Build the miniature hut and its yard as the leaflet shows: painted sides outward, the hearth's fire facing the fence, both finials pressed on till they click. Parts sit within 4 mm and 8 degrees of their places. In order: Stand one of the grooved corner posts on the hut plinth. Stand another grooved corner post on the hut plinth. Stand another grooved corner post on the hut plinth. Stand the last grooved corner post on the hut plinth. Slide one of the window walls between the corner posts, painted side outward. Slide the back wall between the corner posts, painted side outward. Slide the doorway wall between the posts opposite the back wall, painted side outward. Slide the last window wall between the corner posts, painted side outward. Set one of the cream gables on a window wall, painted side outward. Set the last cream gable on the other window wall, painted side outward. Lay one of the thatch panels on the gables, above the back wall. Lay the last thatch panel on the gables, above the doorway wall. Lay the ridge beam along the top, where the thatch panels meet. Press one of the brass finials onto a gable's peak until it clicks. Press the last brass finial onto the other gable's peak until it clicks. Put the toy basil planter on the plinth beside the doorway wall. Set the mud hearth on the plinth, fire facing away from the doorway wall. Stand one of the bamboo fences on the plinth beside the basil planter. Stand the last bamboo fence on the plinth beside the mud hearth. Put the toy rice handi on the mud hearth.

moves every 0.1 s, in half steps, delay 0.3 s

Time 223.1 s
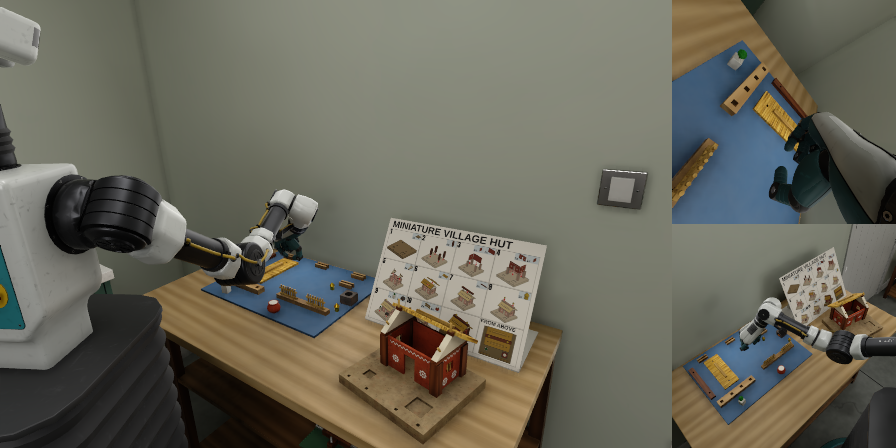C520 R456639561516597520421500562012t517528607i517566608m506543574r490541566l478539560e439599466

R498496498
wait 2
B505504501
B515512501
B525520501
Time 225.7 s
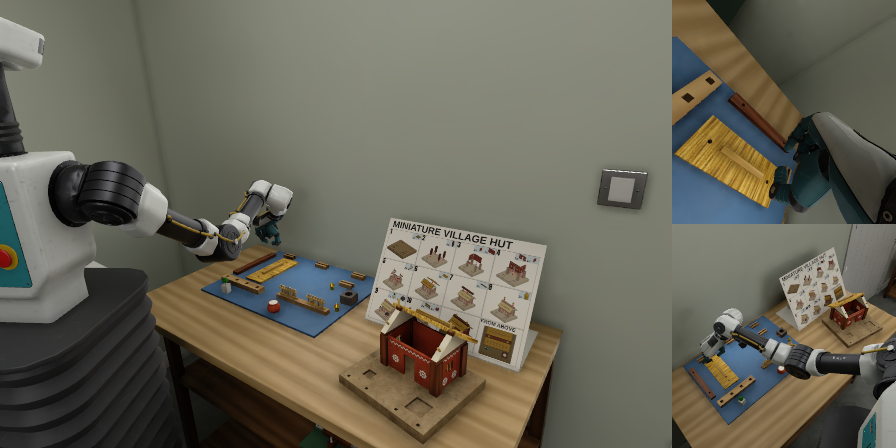C520 R434639595515597520421500561012t517528607i517566608m506543574r490541566l478539560e418599500

R496520497e502524502
R499542496e502542500
R498552498e504550501
R500548500500500500500e504550503
R498542500e504552503
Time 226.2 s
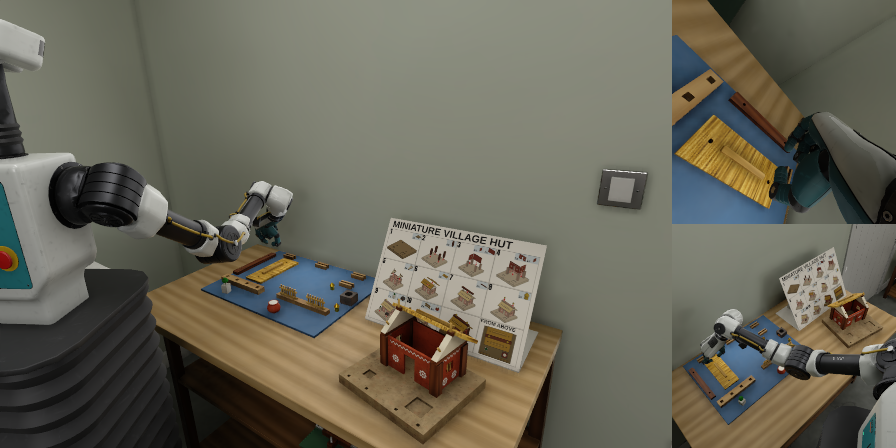C520 R434641595516597520421500561012t517528607i517566608m506543574r490541566l478539560e417601500

R498534498e504554501
R496520497e506550501
hold
R498492500
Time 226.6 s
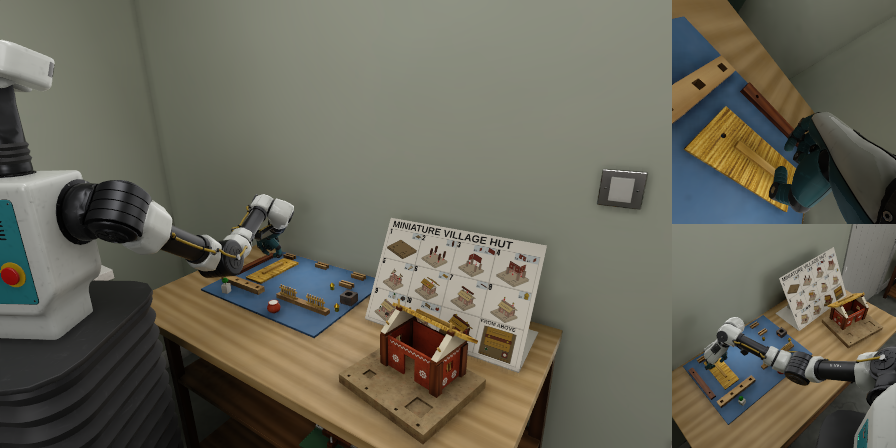C520 R435652595515597520421500561012t517528607i517566608m506543574r490541566l478539560e418611500

hold
hold
hold
R498508498
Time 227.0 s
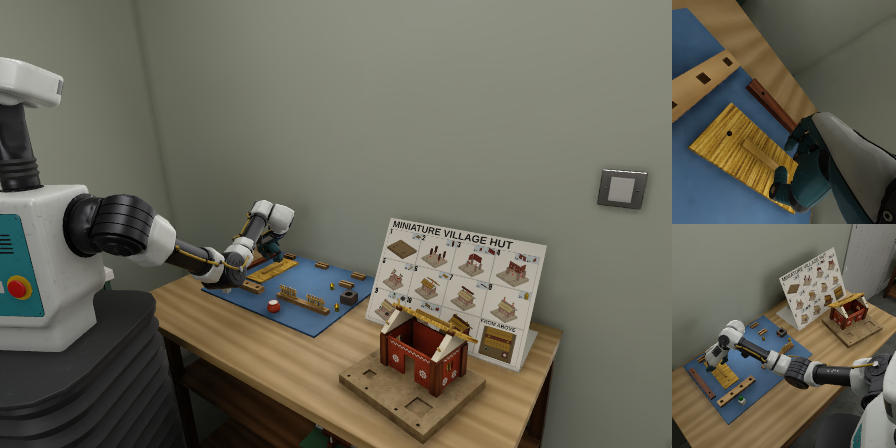C520 R435655595515597520421500561012t517528607i517566608m506543574r490541566l478539560e418618500

R500514498502500498500
R498518498
R498516498
hold
